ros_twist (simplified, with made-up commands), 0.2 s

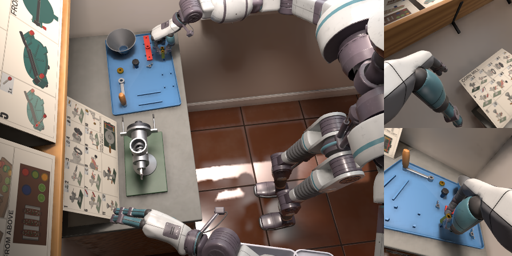R 611 -511 938, 5 9 -99, 100 -8 5, 0, tips 20 42 153, 25 71 155, 9 54 81. L 695 301 1216, 60 -22 -77, -72 26 -64, 119, tips 21 14 152, 30 -130 154, 6 -130 154. Base. Camera 571 515 2225, -4 -44 -90, -100 8 0

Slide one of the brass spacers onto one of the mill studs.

right_twist: {linear: {x: 0.040, y: 0.071, z: 0.080}, angular: {x: 0.52, y: -0.27, z: 0.18}}
right_gripper: {position: 0.000}
right_thumb: {thumb_x: 0.000, thumb_y: 0.000, thumb_z: 0.000}
right_index: {index_x: 0.000, index_y: 0.000, index_z: 0.000}
right_middle: {middle_x: 0.000, middle_y: 0.000, middle_z: 0.000}
left_twist: {linear: {x: 0.000, y: 0.000, z: 0.000}, angular: {x: 0.00, y: 0.00, z: 0.00}}
left_gripper: {position: 0.119}
left_thumb: {thumb_x: 0.000, thumb_y: 0.000, thumb_z: 0.000}
left_index: {index_x: 0.000, index_y: 0.000, index_z: 0.000}
left_middle: {middle_x: 0.000, middle_y: 0.000, middle_z: 0.000}
cmd_vel: {linear: {x: 0.000, y: 0.000}, angular: {z: 0.00}}
